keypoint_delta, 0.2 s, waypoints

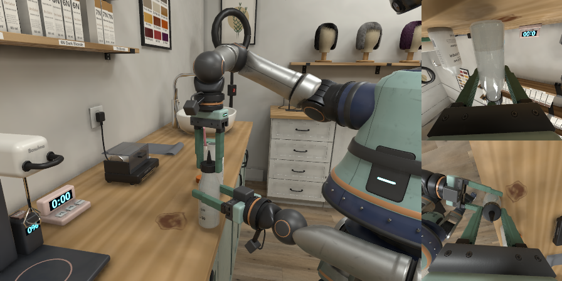R -2 233 609, 1 100 1, -85 0 52, 41. L -10 302 616, -73 0 69, -69 1 -73, 53. Camera 411, 0 27 96, 100 -1 0

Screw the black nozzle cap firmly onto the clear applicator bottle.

R500506501492500505509500495 L500500500505499505496500495
